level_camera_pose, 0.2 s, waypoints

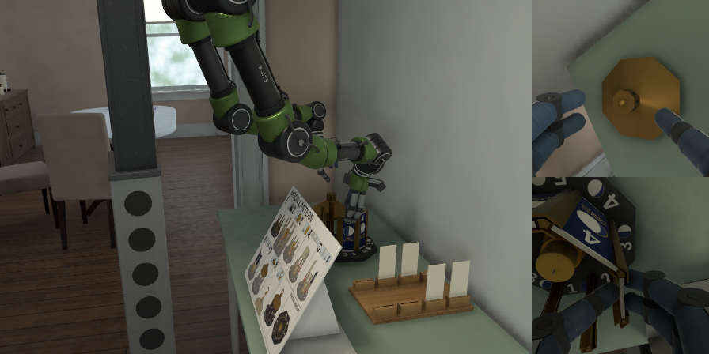R 244 547 1377, -24 96 -12, 11 -10 -99, 0, tips 0 -9 145, 12 9 147, -12 8 147. L 231 503 1738, 42 87 27, -37 43 -82, 59, tips 0 39 145, 12 -38 146, -12 -38 146. Base. Camera 682, -1 29 96, 100 2 0
R561637594476596488511490401000t500500500i500500500m500500500 L558626684542587527463543418059t500500500i500500500m500500500 B500500500

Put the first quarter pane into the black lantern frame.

R561632594476596488511490401006t500497500i500504500m500504500
